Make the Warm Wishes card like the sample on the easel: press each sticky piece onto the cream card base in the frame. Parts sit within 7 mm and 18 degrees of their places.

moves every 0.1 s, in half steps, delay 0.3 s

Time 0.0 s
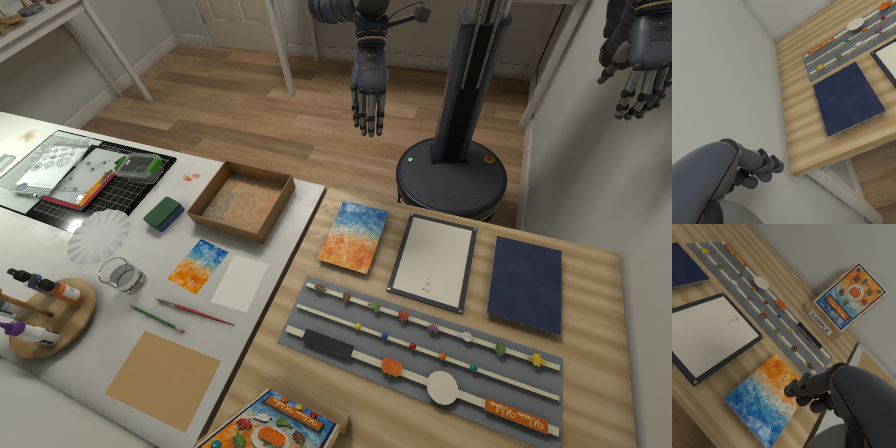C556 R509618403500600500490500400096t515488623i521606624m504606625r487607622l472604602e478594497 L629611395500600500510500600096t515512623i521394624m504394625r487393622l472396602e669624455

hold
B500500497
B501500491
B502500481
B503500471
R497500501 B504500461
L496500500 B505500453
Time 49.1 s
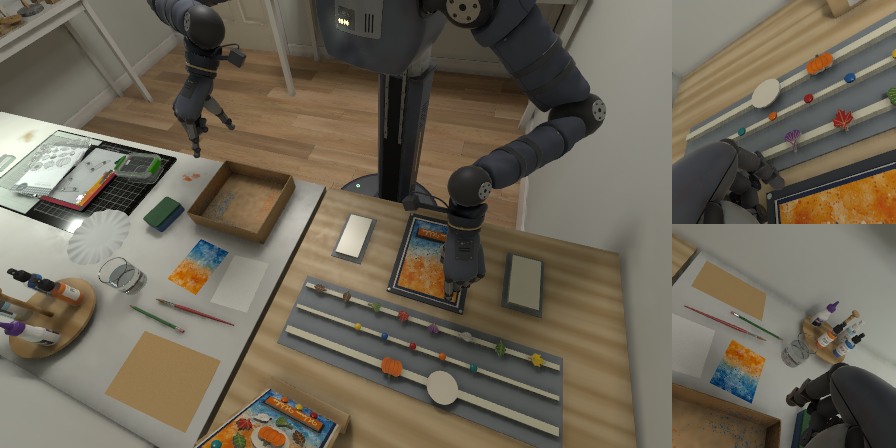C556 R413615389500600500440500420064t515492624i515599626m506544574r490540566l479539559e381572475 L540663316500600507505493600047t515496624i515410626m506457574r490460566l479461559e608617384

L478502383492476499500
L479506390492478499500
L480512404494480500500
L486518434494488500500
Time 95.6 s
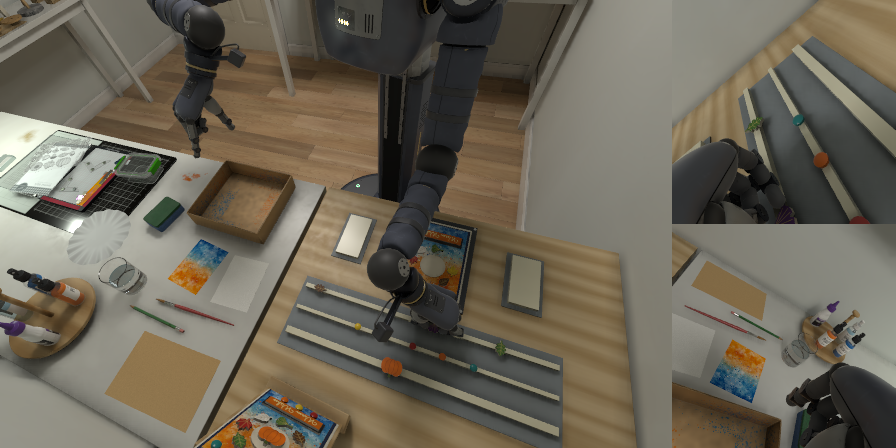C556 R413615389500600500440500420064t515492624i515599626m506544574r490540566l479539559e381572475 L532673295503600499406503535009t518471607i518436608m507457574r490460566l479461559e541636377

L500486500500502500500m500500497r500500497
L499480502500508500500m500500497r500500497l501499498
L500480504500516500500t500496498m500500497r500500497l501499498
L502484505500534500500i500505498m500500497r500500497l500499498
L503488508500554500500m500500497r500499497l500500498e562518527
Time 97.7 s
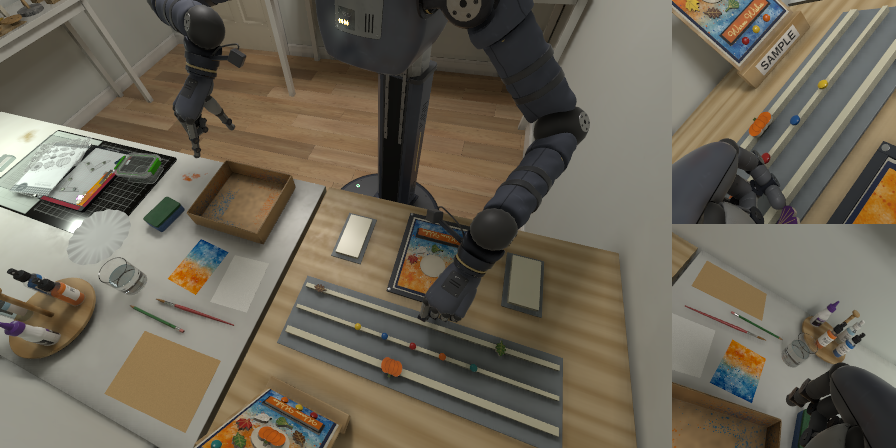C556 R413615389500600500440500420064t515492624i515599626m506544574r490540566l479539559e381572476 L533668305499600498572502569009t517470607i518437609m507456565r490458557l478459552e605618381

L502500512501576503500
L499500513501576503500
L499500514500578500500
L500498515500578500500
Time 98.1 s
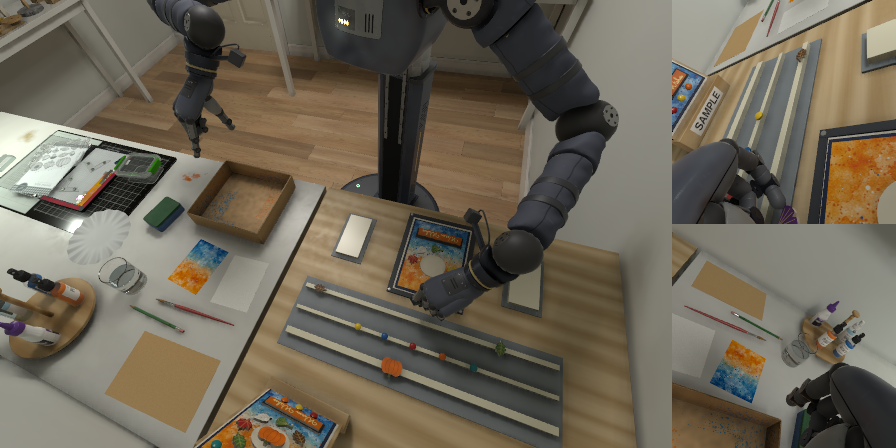C556 R413615389500600500440500420064t515492624i515599626m506544574r490540566l479539559e381572476 L533668308498600499597502525009t517470607i518437609m507456565r490458557l478459552e606610372

L500498515500576500500
L500500515500576500500
L500500515500576500500
L500500515501576498500
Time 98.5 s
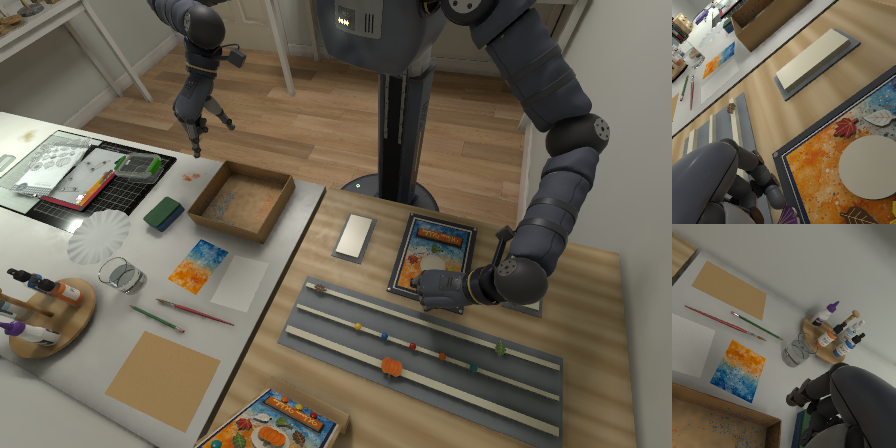C556 R413615389500600500440500420064t515492624i515599626m506544574r490540566l479539559e381572475 L533668311498600501592503461009t517470607i518437609m507456565r490458557l478459552e597610363

L500500515501578498500
L500500515500578500500e464480466
L500500515500576500500e477462461
L502502516500574500500e480462464
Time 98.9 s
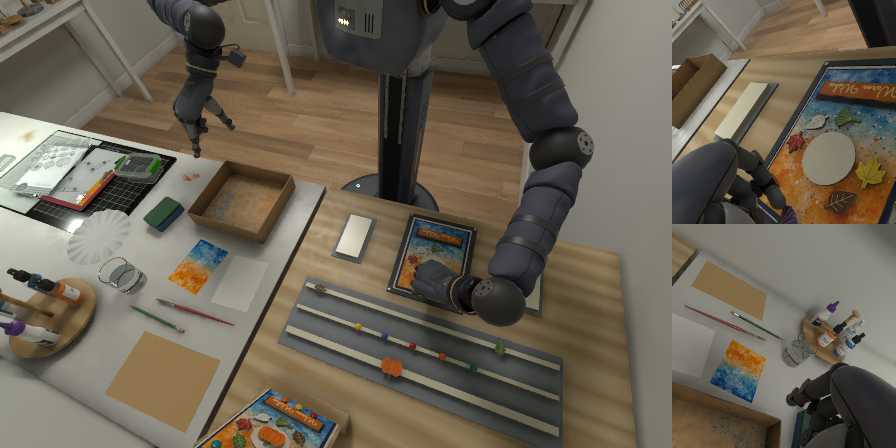C556 R413615389500600500440500420064t515492624i515599626m506544574r490540566l479539559e381572475 L533668315499600502555502417009t517470607i518437609m507456565r490458557l478459552e587610355

L502508516502570501500e479470472
L501514513503562499500e480474479
L503520510501542498500e484488487
L501522507500524500500e489500496
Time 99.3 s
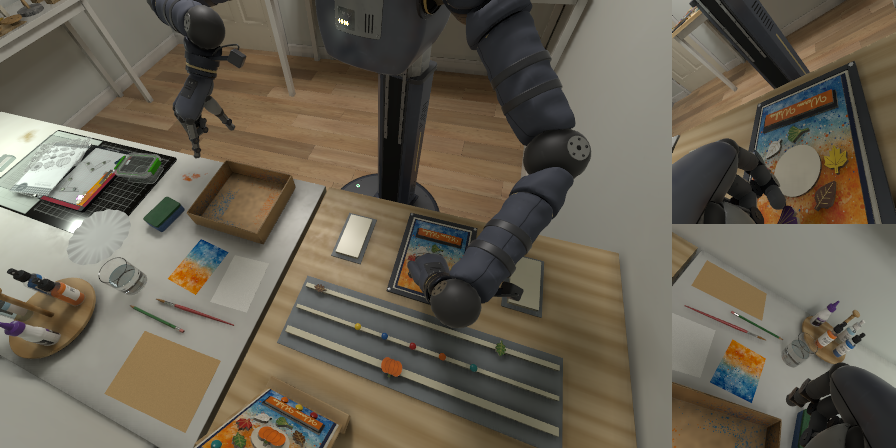C556 R413615389500600500440500420064t515492624i515599626m506544574r490540566l479539559e381572475 L534668318500600502500502400009t517470607i518437609m507456565r490458557l478459552e581603347

L500520504t500498498i501505497l501500500
L500516500500502500500t499500499i500504498m500500501r500500501l501500501
Lm500500502r500500502
Li501504498l501501502
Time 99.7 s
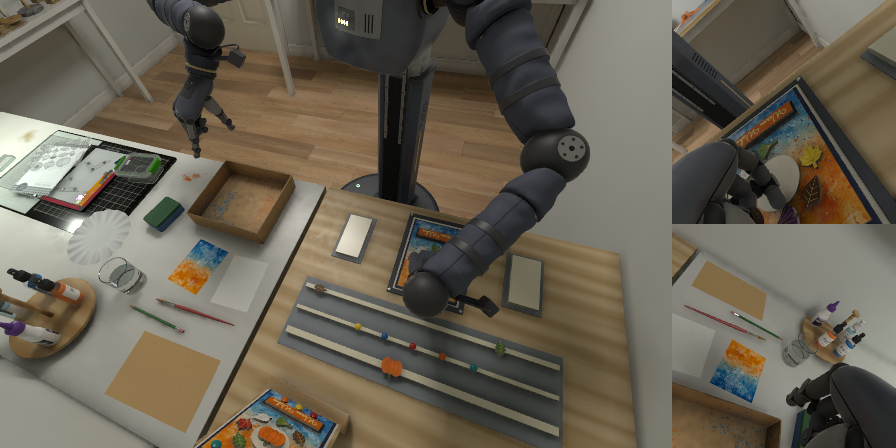C556 R413615389500600500440500420064t515492624i515599626m506544574r490540566l479539559e381572475 L534672320501600503466503406009t517470607i518437609m507456565r490458557l478459552e577600344

Lt500499499m500500502r500500502
hold
Li500503499
Lt500499500i500501500r500500499
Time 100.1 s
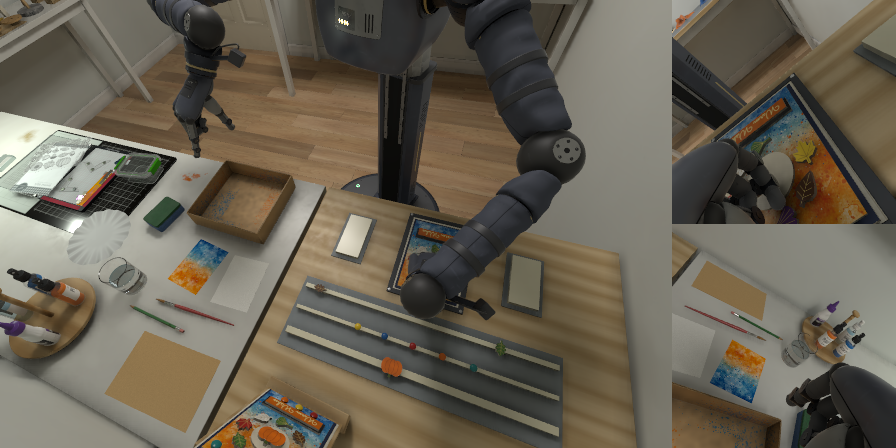C556 R413615389500600500440500420064t515492624i515599626m506544574r490540566l479539559e381572475 L534674320501600503465503406009t517471607i518438608m507456566r490458559l478459553e576601344

L500498500t500501500i500499500m500500499l500500499
Lt500503500i500498500
L500496500t499504501i499496500
L497494497497500503500t500502500i499495500m500500503r500500502l500500502
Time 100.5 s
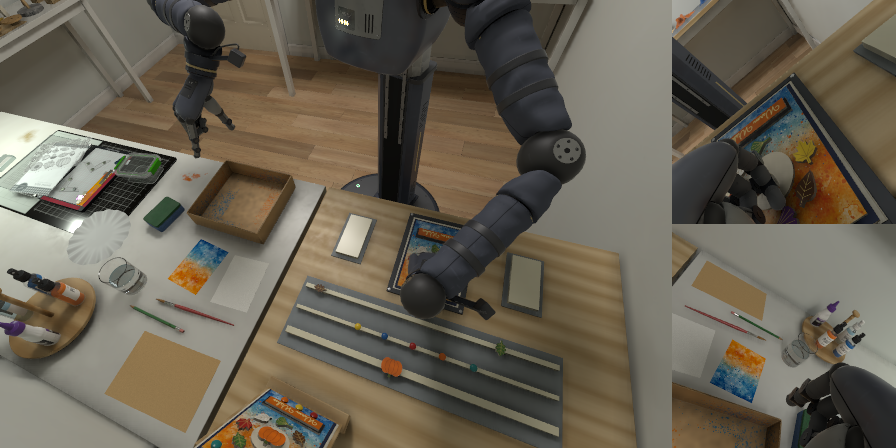C556 R413615389500600500440500420064t515492624i515599626m506544574r490540566l479539559e381572475 L534674320501600503465503406009t517471607i518438608m507456567r490458560l479460554e576601344

L493492491492500503500m500501505r500502503l500501504
L487492480481500505500m500500506r500502504
L481496473475500509500m500500504r500502503l501501504
L488506482482500508500m500500503r500500502l501500502
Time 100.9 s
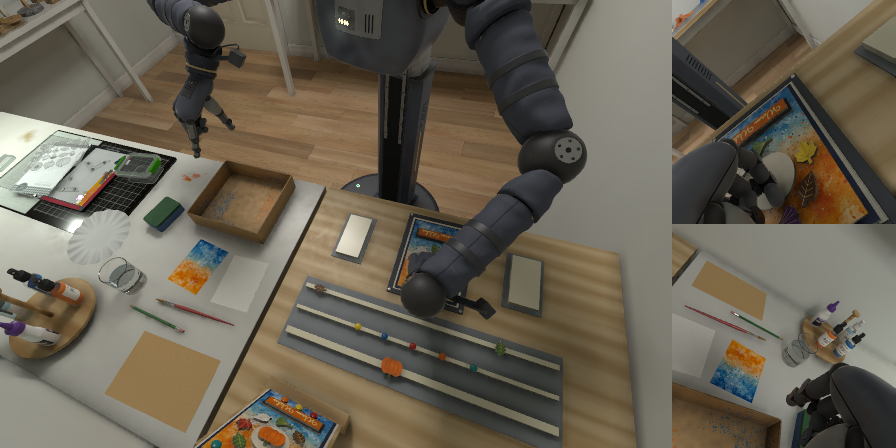C556 R413615389500600500440500420064t515492624i515599626m506544574r490540566l479539559e381572475 L534673320500600502465502406014t517475607i517434608m507456567r490458559l478460554e577601344

L496516494r500500502l501500502
L500512500
Lr500499502
L501510498
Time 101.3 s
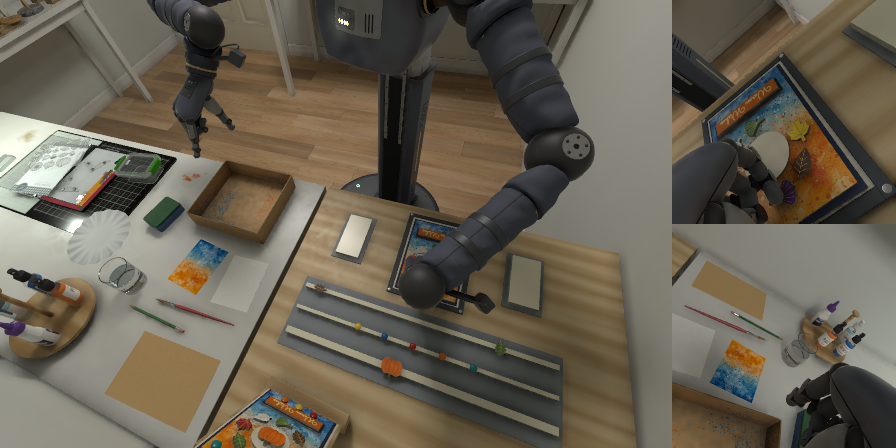C556 R413615389500600500440500420064t515492624i515599626m506544574r490540566l479539559e381572475 L530673315496599488465487407015t517474607i517432608m507456573r490461564l479461559e579600344

hold
L501508498
L501496498i499499503
L501484498
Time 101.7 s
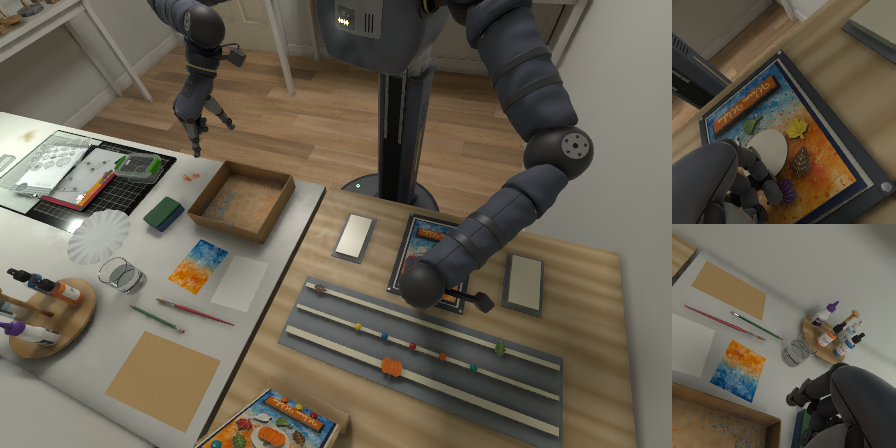C556 R413615389500600500440500420064t515492624i515599626m506544574r490540566l479539559e381572475 L530673315496599487465487407014t517474607i517433606m507457574r490460566l479461560e579600344

L504478495500494500500i500499501
L510478491502486501500i500500499
L522484478503468503500
L534490464505452504500
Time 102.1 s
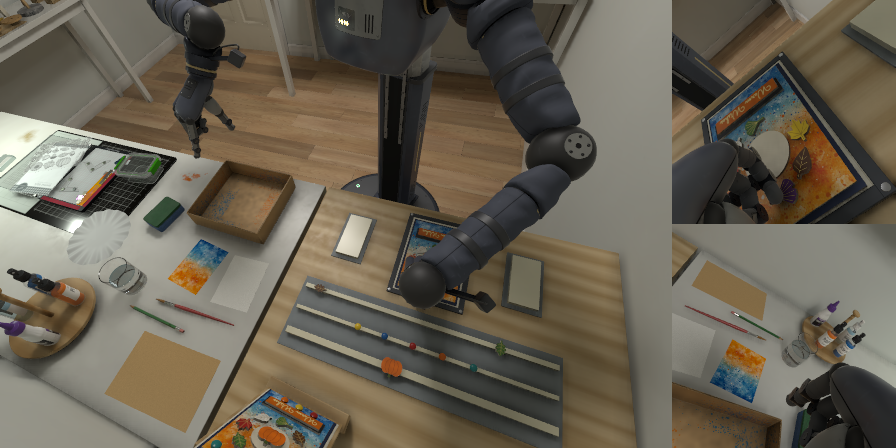C556 R413615389500600500440500420064t515492624i515599626m506544574r490540566l479539559e381572475 L531671315496599487466487407015t517474607i517432609m507457574r490460566l479461560e579599344

L543494457507442505500
L546498454507436505500
L547498452506432507500
L547498452505432509500
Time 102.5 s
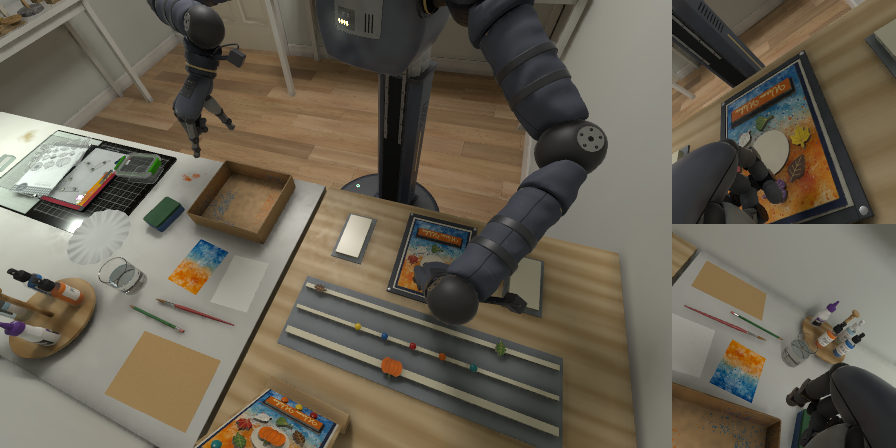C556 R413615389500600500440500420064t515492624i515599626m506544574r490540566l479539559e381572475 L536668309497599489493489401015t517474607i517432608m507457574r490460566l479461560e582597344

L548500455503434508500
L548500455501434507500
L549500453501434509500
L547502452500434511500
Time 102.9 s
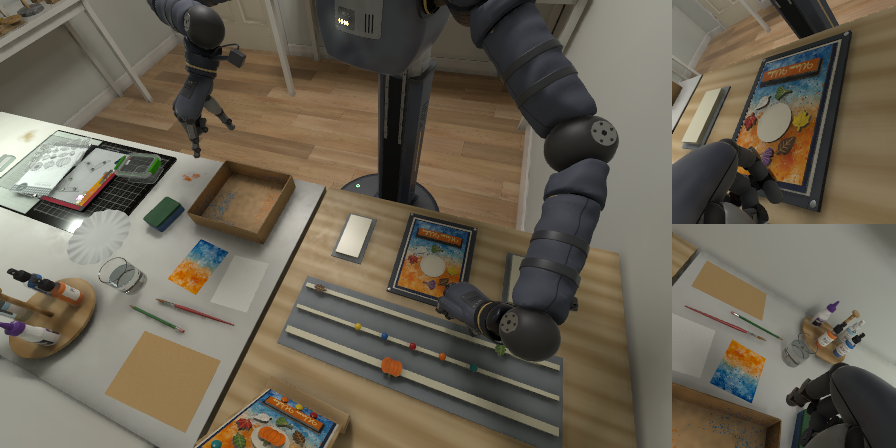C556 R413615389500600500440500420064t515492624i515599626m506544574r490540566l479539559e381572475 L547668298496600493544495410015t517474607i517432608m507457574r490460566l479461560e586596345

L545508458499438508500e523494512
L541512463498446506500
L528516474498464506500
L514518486497480503500
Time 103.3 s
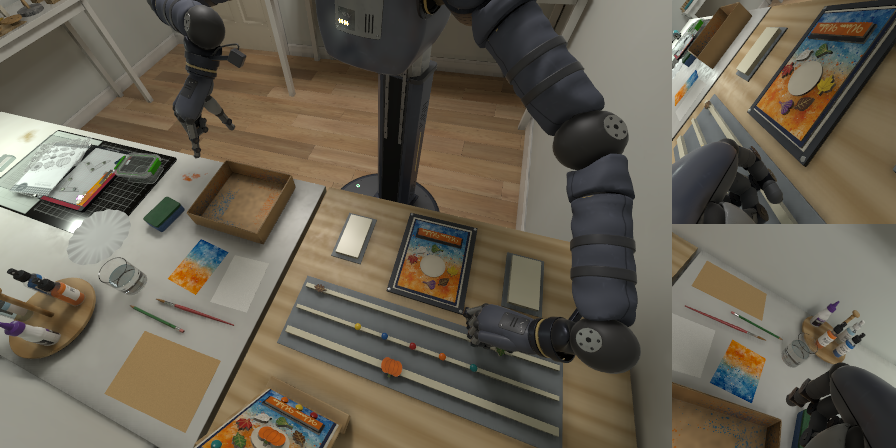C556 R413615389500600500440500420064t515492624i515599626m506544574r490540566l479539559e381572476 L556668289493599492579500438015t517474607i517432608m507457574r490460566l479461560e590596347

L504518495498492499500
L501514498
hold
L500502500
